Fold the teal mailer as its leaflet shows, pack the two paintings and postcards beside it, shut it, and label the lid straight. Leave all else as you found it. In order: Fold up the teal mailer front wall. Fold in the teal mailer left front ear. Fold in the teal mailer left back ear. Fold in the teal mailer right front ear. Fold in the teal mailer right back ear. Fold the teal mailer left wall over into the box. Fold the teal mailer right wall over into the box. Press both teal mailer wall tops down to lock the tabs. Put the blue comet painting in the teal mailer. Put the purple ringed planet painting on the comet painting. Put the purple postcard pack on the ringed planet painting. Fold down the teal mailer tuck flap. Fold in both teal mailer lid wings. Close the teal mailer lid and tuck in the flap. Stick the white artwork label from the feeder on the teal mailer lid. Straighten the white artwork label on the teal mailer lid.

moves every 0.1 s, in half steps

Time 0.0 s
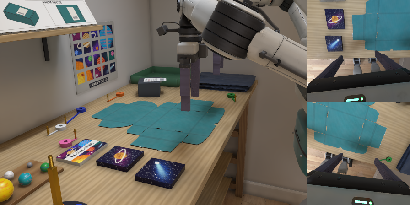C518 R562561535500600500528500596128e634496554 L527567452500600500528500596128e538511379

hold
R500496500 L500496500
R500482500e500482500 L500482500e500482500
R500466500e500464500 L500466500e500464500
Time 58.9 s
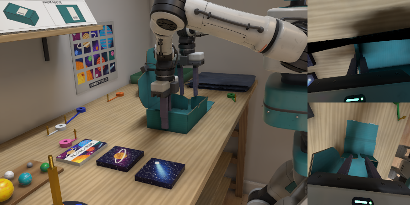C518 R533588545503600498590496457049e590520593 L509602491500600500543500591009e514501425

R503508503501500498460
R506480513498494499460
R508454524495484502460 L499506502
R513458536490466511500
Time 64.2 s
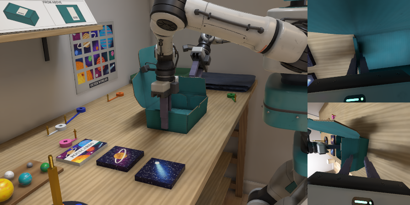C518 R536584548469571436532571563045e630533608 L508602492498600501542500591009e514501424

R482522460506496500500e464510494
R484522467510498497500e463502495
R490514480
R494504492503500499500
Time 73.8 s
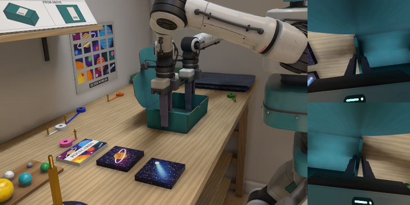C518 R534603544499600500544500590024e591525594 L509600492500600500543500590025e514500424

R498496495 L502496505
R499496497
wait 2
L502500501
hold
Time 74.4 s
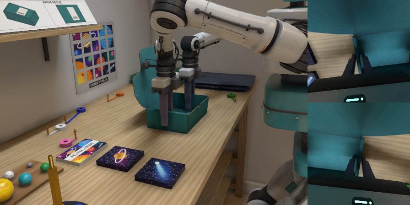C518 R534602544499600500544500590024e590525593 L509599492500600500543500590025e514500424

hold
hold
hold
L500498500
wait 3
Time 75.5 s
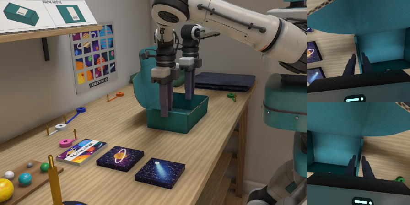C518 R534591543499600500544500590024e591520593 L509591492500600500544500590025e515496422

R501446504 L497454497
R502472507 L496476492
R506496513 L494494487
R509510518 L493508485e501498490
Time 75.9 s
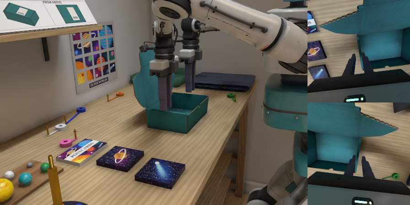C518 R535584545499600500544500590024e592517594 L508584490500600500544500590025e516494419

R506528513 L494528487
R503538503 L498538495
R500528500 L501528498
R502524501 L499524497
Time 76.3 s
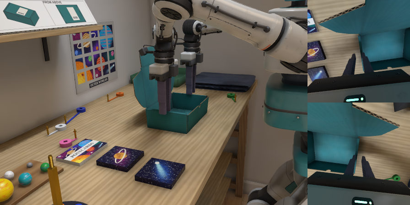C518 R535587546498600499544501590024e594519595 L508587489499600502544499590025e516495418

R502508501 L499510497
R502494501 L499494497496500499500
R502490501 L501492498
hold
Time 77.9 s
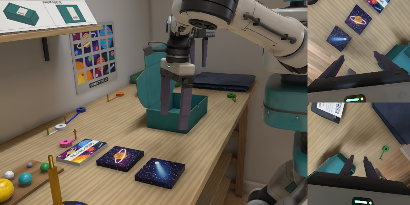C518 R546563571499600500599501515040e613509603 L514580447492600496456500590119e528498379

R491480531501564498500 L488512402497432501500e538566422
R491480531500564500500 L475516404497432501500
R491478531500564500500 L466522405497436501500
R492480529500560500500 L461528412498440499500
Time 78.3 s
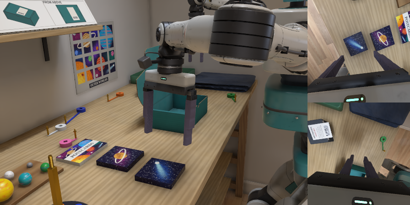C518 R544559577500600500596500472040e613507602 L509583429493600493421499562119e537512363

R494488517500536500500 L470548434498456499500
L482562460497474501500
L491544482497488501500e502524494
Le498512499
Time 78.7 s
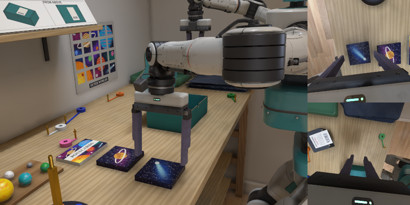C518 R543557579500600500590500457040e613506602 L504594419496599491409500541119e541519358

R500502500500500500500 L500502500
hold
L500502500
L500518500
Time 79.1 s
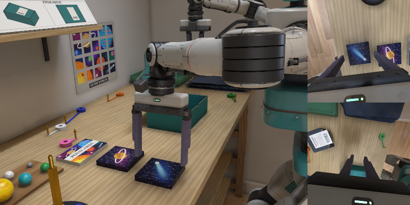C518 R543558579500600500590500457040e613506602 L504595419496599490409500541119e541519358

L502534501
L501536503
L500530500
L500526500
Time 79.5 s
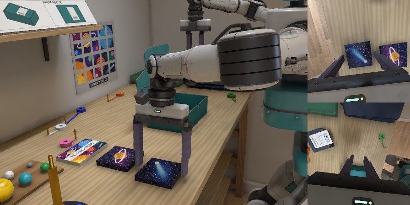C518 R543558579500600500590500457040e613506602 L505602419496599490409500541119e540520359

L500522500
hold
L500502500
hold
hold
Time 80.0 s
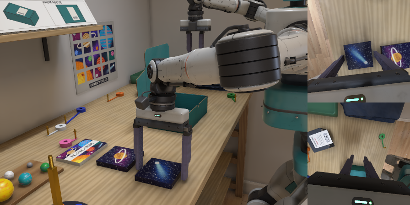C518 R543557579500600500590500457040e613506602 L505604419496599490409500541119e539521359

L500500500500498500475
hold
hold
hold
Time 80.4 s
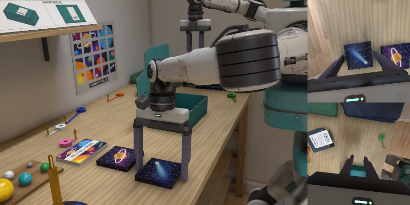C518 R543558579500600500590500457040e613506602 L505604419496599490409500541118e539521359

hold
hold
hold
hold
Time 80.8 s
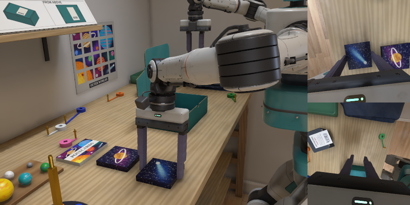C518 R543558579500600500590500457040e613506602 L505604419496599490409500541095e539521359

L500484500
L500452500500502500500
L504432508500512500500
L510434520500528500500
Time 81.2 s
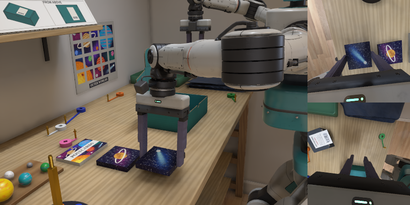C518 R543557579500600500590500457040e613506602 L505595419495599491410500544095e541520358

L513450528500542500500
L514468533500550500500
L515480535500550500500
L515484535500550500500
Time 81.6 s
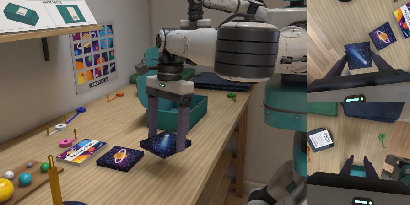C518 R543558579500600500590500457040e613506602 L508587427491599493435499576095e539517360

L515486535501552498500
L517488536501552498500
L516488538500550500500
L516488540500550500500
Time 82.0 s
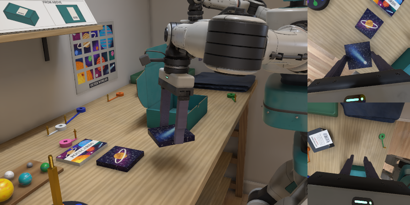C518 R543557579500600500590500457040e613506602 L512584435490599497469500595095e535515363

L516488544500550500500e481476525
L516490550500550500500
L516488563500550500500
L514488575500550500500
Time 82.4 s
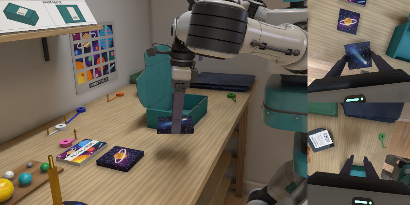C518 R543557579500600500590500457040e613507602 L516581448489599500508500600095e530510371

L512490587501544498500
L508496596501532498500
L502498603502522501500e455472597
L499498604502516501500e463474597
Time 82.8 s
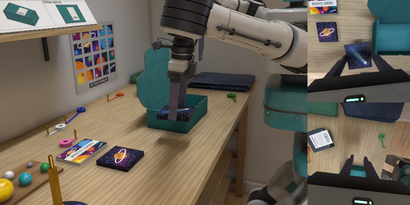C518 R543557579500600500590500457040e613506602 L517580469490599503531501595095e519503390

L500500602502512501500e471484600
L500500602502510501500e477492600
L498498601502510501500e484494598
L500500602502512501500e491498597
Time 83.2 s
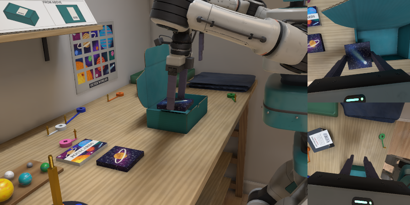C518 R543557579500600500590500457040e613506602 L517580492491599503539501592095e514501413

L501502598502510501500
L505502593502506501500
L509504588502504501500
L512506585
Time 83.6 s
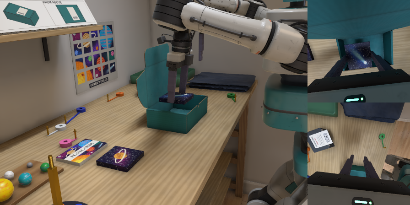C518 R543557579500600500590500457040e613507602 L520581512491600504543500590095e515502434

L509506565
L504502529
L499500504
hold
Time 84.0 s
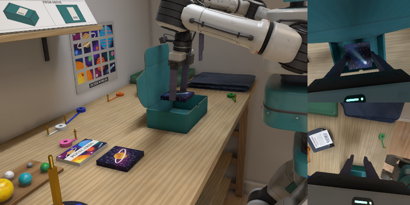C518 R543557579500600500590500457040e613507602 L521582519491599504543500590095e516503442

hold
hold
L498528499
L498554499
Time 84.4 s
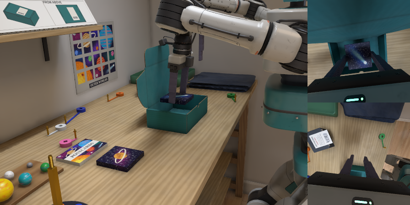C518 R543557579499600500590500457040e613507602 L520586518491599504543500590095e516505442

L500564500e495524507
L500560500
L500556500
L500552500
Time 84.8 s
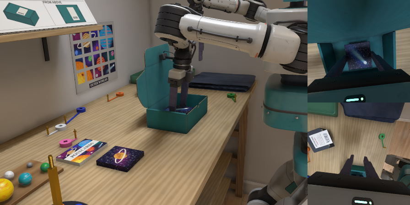C518 R543557579500600500590500457040e613507602 L520599518491599505543500590095e515511444

L500538500
L502522501
hold
L500502500
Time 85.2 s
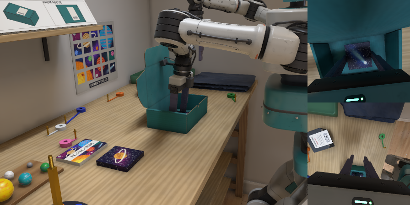C518 R543558579500600500590500457040e613507602 L520603519491599505543500590095e515514445

hold
hold
L498500499500500500524
hold
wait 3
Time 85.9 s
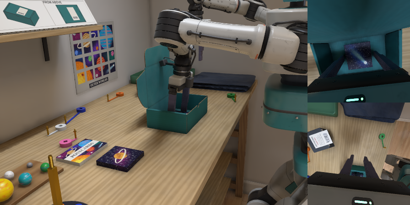C518 R543558579500600500590500457040e613507602 L520603519491599505543500590119e514514445

hold
L500486500
L500462500
L500434500
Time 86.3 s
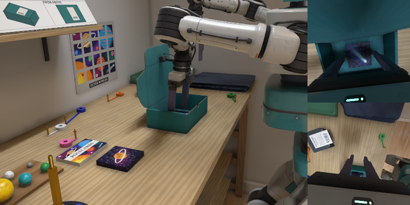C518 R543558579500600500590500457040e613507602 L520598518490599505543500590119e515512444

L502414501
L498412487
L492424463
L484450437e496468435
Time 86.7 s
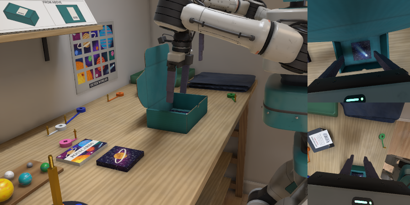C518 R543558579500600500590500457040e613507602 L519582515490599505543500590119e515503438

L481478415e492482414
L472496405498488499500e494494411
L463502408498466499500e498498416
L454502414498450499500e503498425
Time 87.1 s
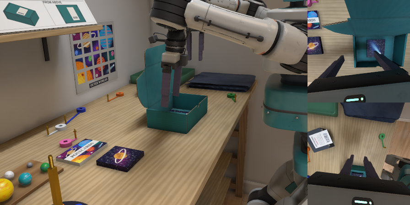C518 R543557579500600500590500457040e613506602 L513579495490599504532500595119e514500419

L452502415498446499500
L452502413498446499500
L454500414500446500500
L454502416500446500500
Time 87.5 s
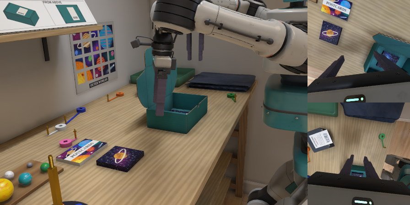C518 R543557579499600500590500457040e613507602 L502579476490599500491499600119e516502402

L452504415498444499500e516504442
L451506417498442499500
L450508421499442502500
L446512424497442501500
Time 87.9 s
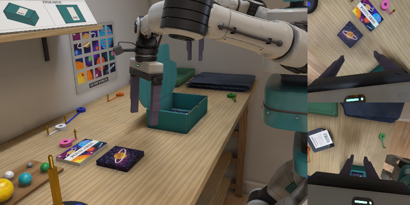C518 R543557579499600500590500457040e613507602 L490581456491599495445500583119e519504390

L446516430498440499500
L447520434500440500500
L446524436499440502500e505508487
L454538450499450502500
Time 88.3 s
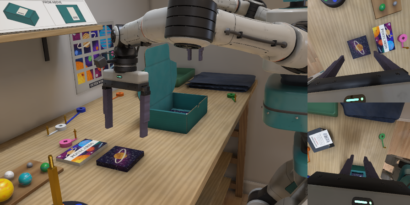C518 R543558579499600500590500457040e613507602 L478586442495599491413500550119e521507385

L471556468499468502500
L487554483498484499500
L496526494
hold
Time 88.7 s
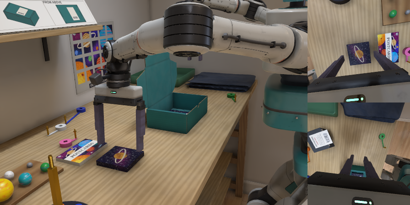C518 R543558579500600500590500457040e613507602 L475594439497599490408501540119e520511385

L499498502
hold
L499510502
L501528503
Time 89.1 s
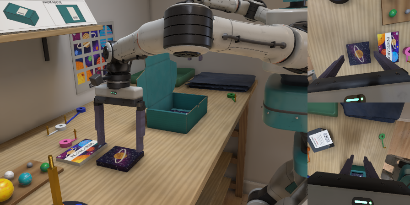C518 R543557579500600500590500457040e613507602 L475596439496599490408501540119e519511385

L499536502
L500534500
L500528500
L502524501
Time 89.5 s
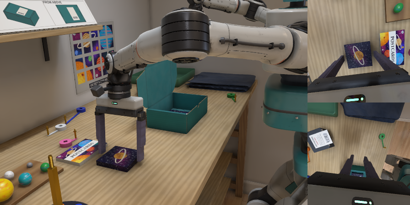C518 R543557579500600500590500457040e613507602 L475603439496599490408501540119e518514386

L500516500
L500508500
hold
hold
L500500500500502500475
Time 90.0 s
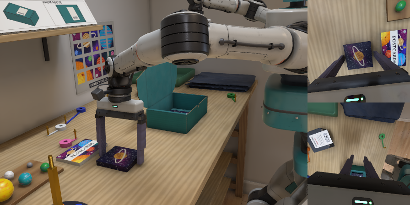C518 R543558579500600500590500457040e613507602 L475604439496599490409501540119e518515387

hold
hold
hold
hold
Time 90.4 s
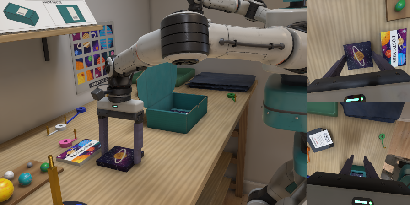C518 R543558579500600500590500457040e613507602 L475604439496599490409501541100e518515387

hold
L500494500
L500466500
L501436503502504501500
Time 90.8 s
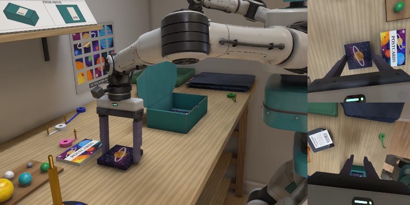C518 R543558579500600500590500457040e613507602 L475601439496599490409501541095e519514386

L511430510502522501500e512468489
L519440517500540500500e508474494
L522458521498548499500e506484496
L524474523498552499500e506488496
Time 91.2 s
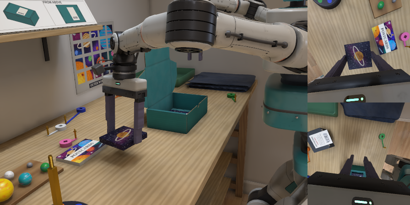C518 R543557579500600500590500457040e613506602 L479588442494599492422500563095e521508384

L525482524500554500500
L525486524500554500500
L524488523500552500500
L525488526500552500500
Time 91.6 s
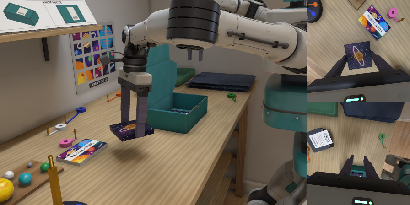C518 R543557579500600500590500457040e613507602 L484585447490599495454500589095e522507383

L528486529501552498500
L528486533501552498500
L533488539500552500500
L536490547500552500500e493486519
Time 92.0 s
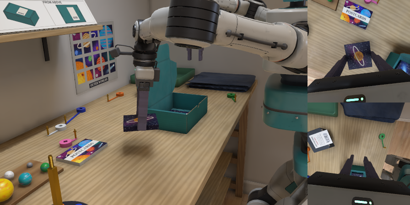C518 R543557579500600500590500457040e613507602 L491582455489599499493500600095e521507384

L542490562500550500500e487482536
L547490578501546498500e480486550
L549494590501536498500e476486568
L548498593500524500500e478480579
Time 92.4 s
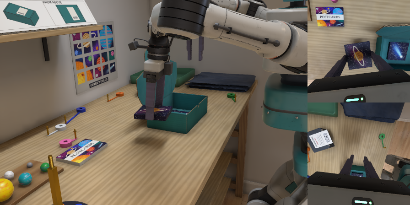C518 R543557579500600500590500457040e613506602 L501580471490599503528500596095e517503395

L547500595500516500500
L546500597502514501500
L546500597503514499500
L543500594501512498500
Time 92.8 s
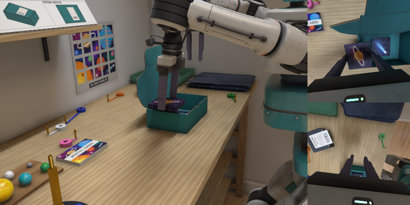C518 R543558579500600500590500457040e613507602 L510580490490599504538500593095e514501416

L537502592500510500500
L532504590502506501500e507498587
L524504589e512500585
L516506580502502501500e514506579
